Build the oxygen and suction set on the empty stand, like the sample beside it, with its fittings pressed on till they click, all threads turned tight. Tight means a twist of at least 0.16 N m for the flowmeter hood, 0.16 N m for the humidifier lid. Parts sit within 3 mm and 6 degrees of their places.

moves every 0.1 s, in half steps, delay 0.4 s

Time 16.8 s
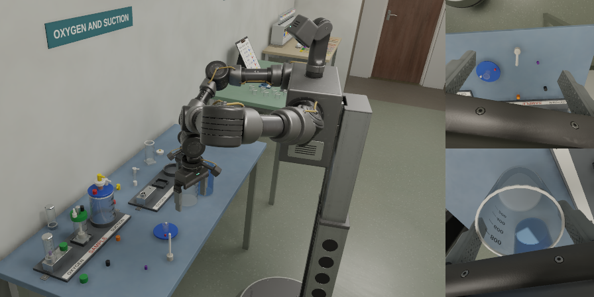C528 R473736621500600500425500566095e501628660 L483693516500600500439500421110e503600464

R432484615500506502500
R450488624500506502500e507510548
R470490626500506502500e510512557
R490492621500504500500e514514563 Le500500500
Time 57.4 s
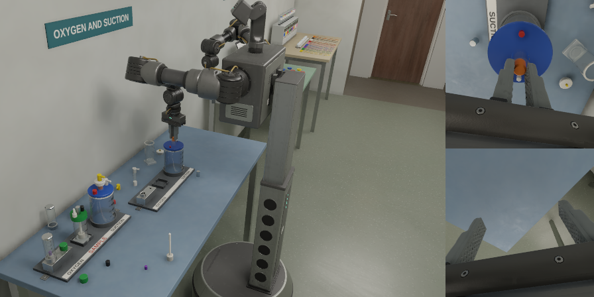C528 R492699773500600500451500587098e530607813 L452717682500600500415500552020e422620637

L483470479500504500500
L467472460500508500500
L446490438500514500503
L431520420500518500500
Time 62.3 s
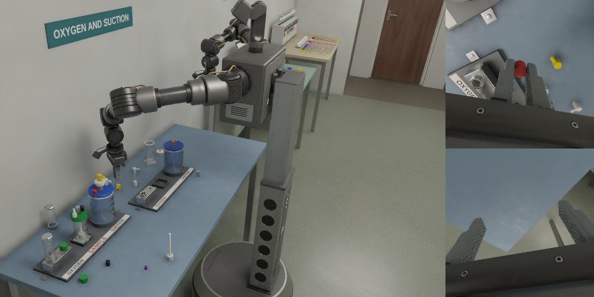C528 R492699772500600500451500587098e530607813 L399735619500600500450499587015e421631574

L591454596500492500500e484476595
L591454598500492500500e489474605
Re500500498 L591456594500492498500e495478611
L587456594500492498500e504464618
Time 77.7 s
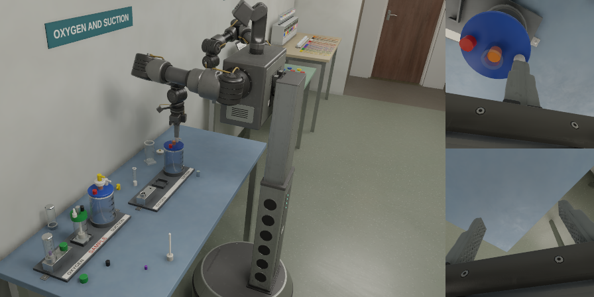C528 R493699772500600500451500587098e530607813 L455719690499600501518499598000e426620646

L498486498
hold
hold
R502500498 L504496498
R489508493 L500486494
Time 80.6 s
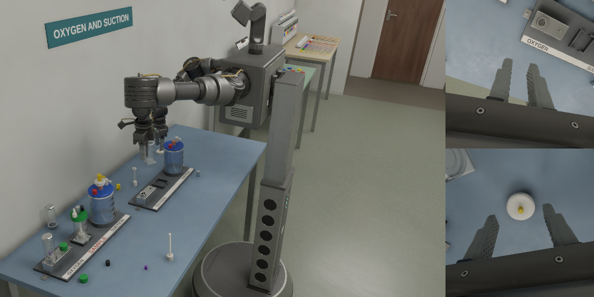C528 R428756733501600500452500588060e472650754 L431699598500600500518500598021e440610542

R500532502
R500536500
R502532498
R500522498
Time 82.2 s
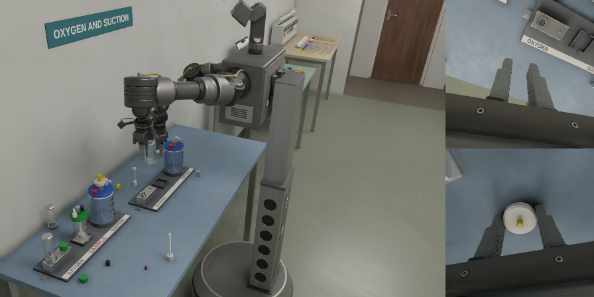C528 R428765733500600500452500588040e473657749 L431699598500600500518500598021e440609543

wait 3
R502484498
R501464492
R505432478
R509410461
R516396441
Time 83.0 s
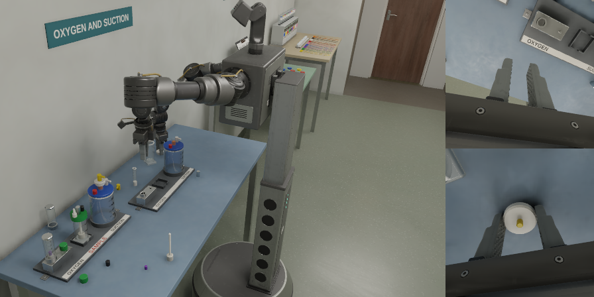C528 R428765733500600500452500588040e473657749 L431699598500600500518500598021e440609543

R521392424
R526392416
R528392416
R533394418e484426473
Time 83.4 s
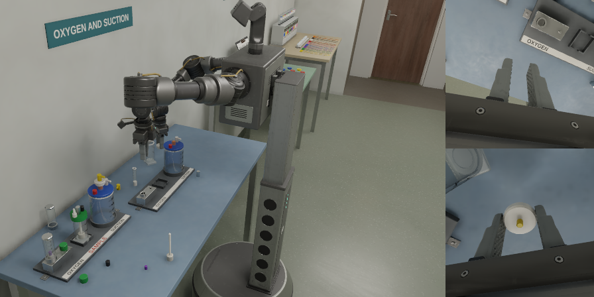C528 R429750727500600500452500588040e472648754 L431699598500600500518500598021e440609543

R537396417e483410463
R542404413e487416453
R550414410e490414445
R550436414e492436444
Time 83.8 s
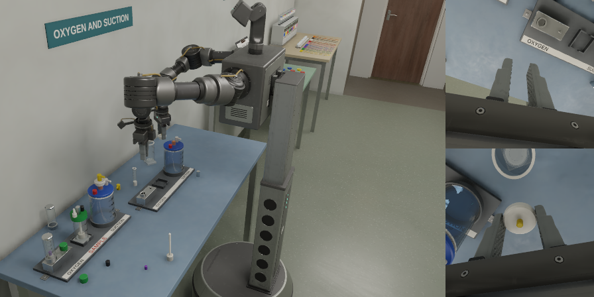C528 R434728711500600500452500588040e469634754 L431699598500600500518500598021e440609543

R547460427
R540490443
R529504458
R518514475
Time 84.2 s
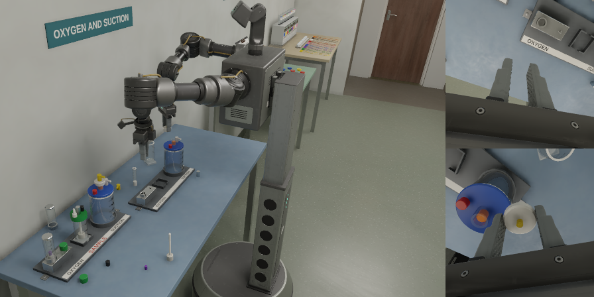C528 R443709694500600500452500588040e467617745 L431699598500600500518500598021e440610542

R511514485
R506510494
hold
hold
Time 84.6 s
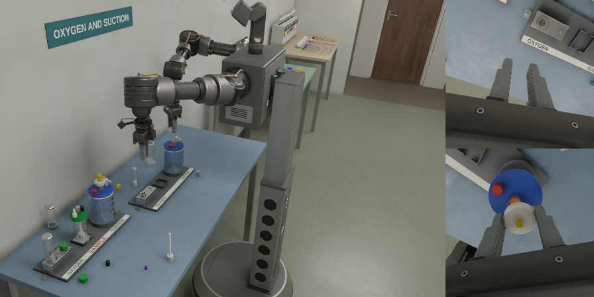C528 R451707683500600500452500588040e466613737 L431699598500600500518500598021e440609543

hold
R500508504
R500518504
R500530504
R500534502
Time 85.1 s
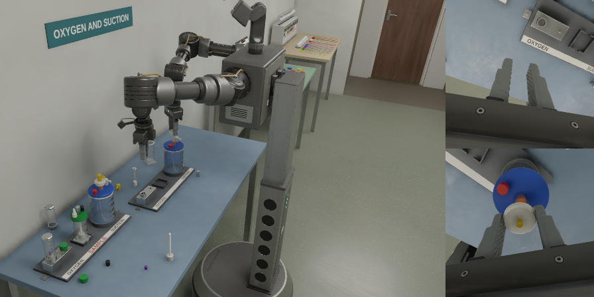C528 R452709681500600500452500588040e465615735 L431699598500600500518500598021e440609543

R502532500
R500526500
R500522500
R500522500
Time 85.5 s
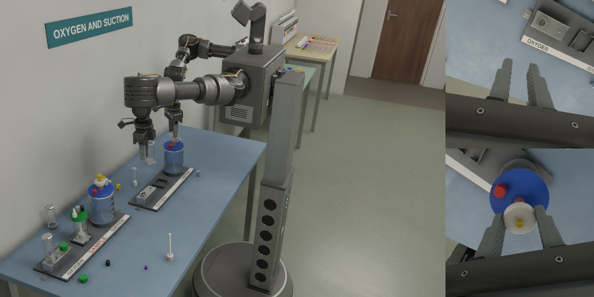C528 R452713682500600500452500588040e465618735 L431699598500600500518500598021e440609543

R500526500
R500532502
R500532502
hold
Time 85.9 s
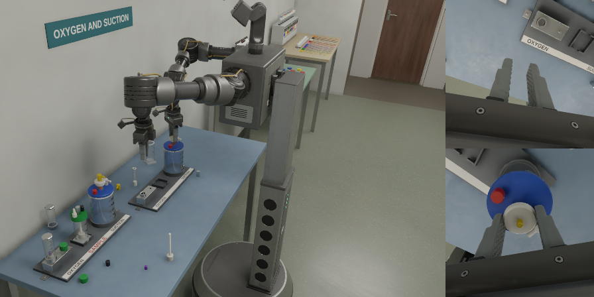C528 R452718682500600500452500588040e465622735 L431699598500600500518500598021e440609543

hold
hold
hold
R500518502
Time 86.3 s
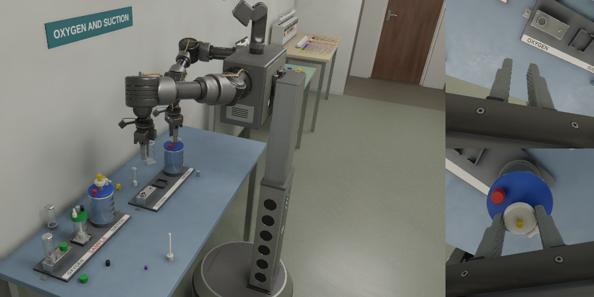C528 R452718682500600500452500588040e465622734 L432699598500600500518500598021e440609543

R500506502
R500500502
R500494502
hold
R502494500
hold
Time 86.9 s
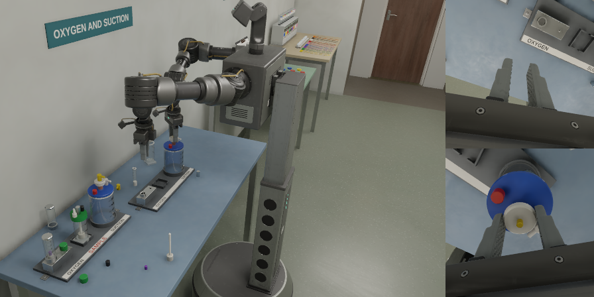C528 R452718682500600500452500588040e465622735 L431699598500600500518500598021e440610543

hold
hold
R500502498500504500500
R502504498500508500512
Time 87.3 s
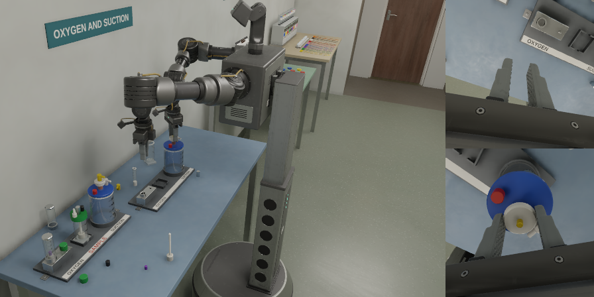C528 R452718682500600500452500588040e465622735 L431699598500600500518500598021e440609542

R502502498
hold
hold
hold
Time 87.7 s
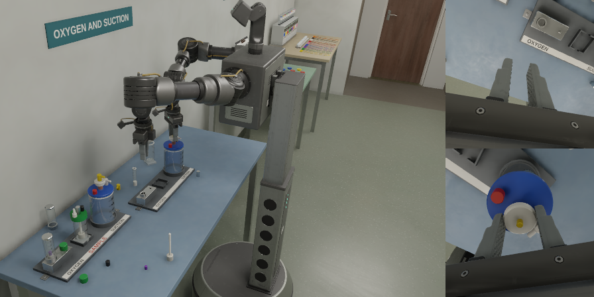C528 R451718682500600500453500588040e465622735 L431699598500600500518500598021e440609542

hold
hold
hold
L500502502500502500500
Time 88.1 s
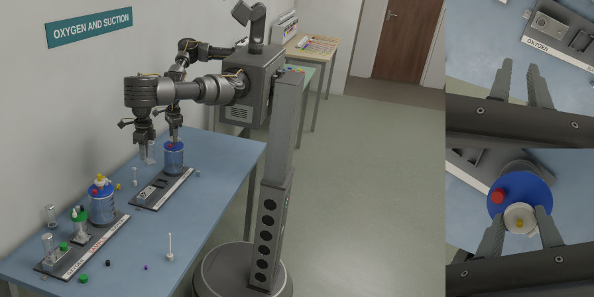C528 R452718681500600500455500589040e465622734 L431699598500600500518500598021e440609543

R500488500 L493510509500508500500
R500476502 L483522517500516500503
R500460506 L468542534500532500500
R501454514 L453560551500548500506
R502450536 L440576566500562500500
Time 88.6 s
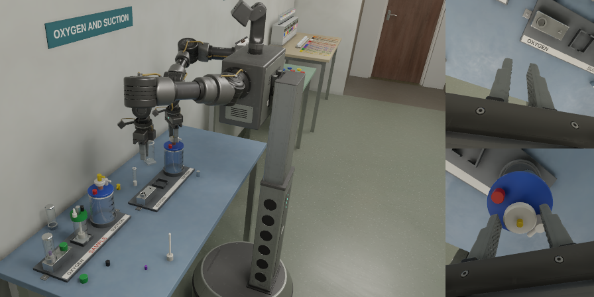C528 R452718681500600500455500589052e465622734 L431699598500600500518500598021e440609543

R508454566 L433586573500570500503
R515468597e524464591 L433588577502572502500e450542598
R522480621 L431588579502572502503e454544597
R531490632 L431586577502572502500e464564593
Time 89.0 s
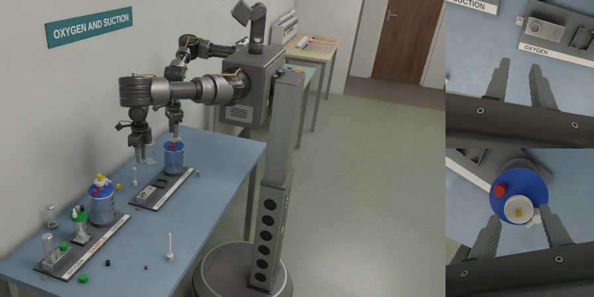C528 R452711682500600500455500589052e465617736 L425707604500600500538500592027e433612551

R535492634 L431588575500574502500
R541496630 L433590573500572502500
R545492625 L433586573502570502500
R554494625e579488605 L444586562502560502500
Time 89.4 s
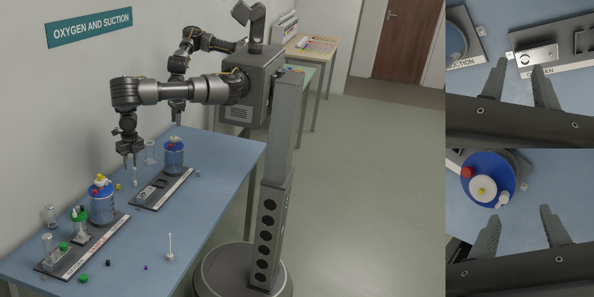C528 R454704700500600500455500589052e470610753 L411724619501600500578499563033e422621570

R560492622 L457578547500546502500
R568492618 L474560530500528502500e509560549
R576494613 L487542515500514502500e510546523
R579492609 L494520502502506502500
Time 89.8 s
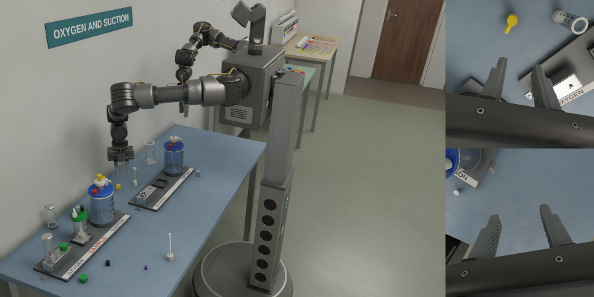C528 R462702727500600500455500589052e483609778 L397743634501600500598499517033e417634591

R583492605
R589492602
R591494596e640506557
R586494584e631508541
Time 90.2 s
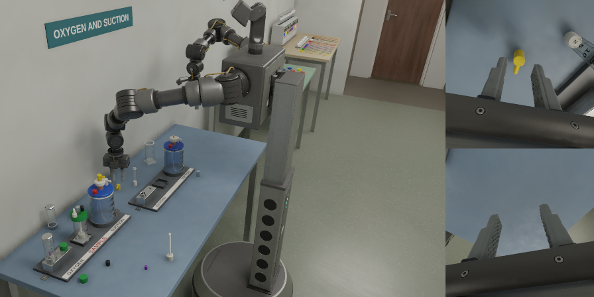C528 R475701751500600500455500589052e503607799 L391756641501600500600499495033e418645604

R573494567e616512530 L500500500
R553496545e581512517
R534498528
R515498513
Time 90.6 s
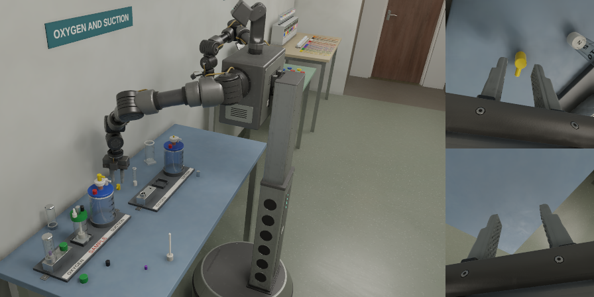C528 R493699772500600500455500589052e531608814 L391757641500600500600500493033e418646604

hold
hold
hold
R500500500
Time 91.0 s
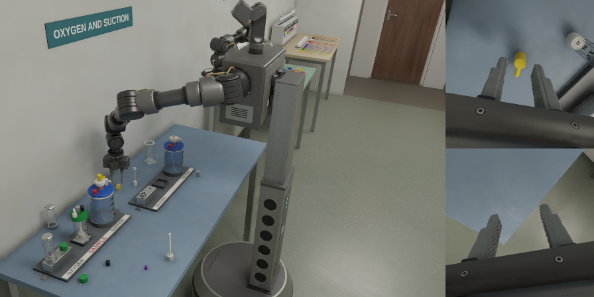C528 R504699783500600500455500589052e549611818 L391756641500600500600500493033e418646604

L500504500
L502512498500504500500
L504522498
L502530498500504500500
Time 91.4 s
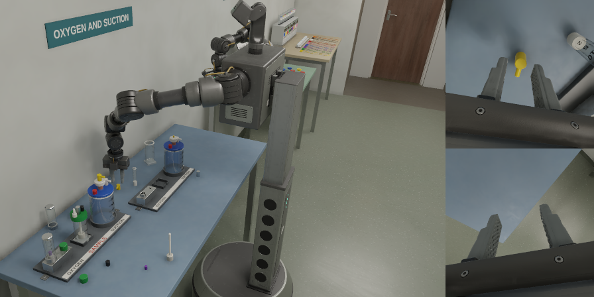C528 R505699784500600500455500589052e550611818 L391757641500600500600500493033e418646604

L500530500
L500526500
L500516500
hold
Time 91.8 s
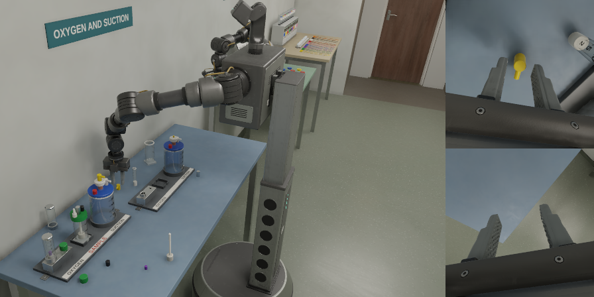C528 R505699784500600500455500589052e550611818 L391760641500600500600500491033e419647604

L500500500
L500498500500500500467
hold
hold
